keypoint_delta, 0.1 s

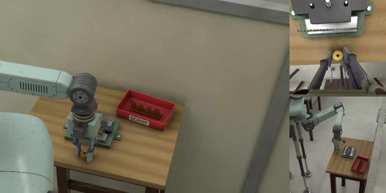R -108 1040 956, 0 100 0, 96 0 -28, 28. Base. Camera 1065, 5 65 76, 100 -7 0

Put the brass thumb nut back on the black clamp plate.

R500498500509500497491500503 B500500500
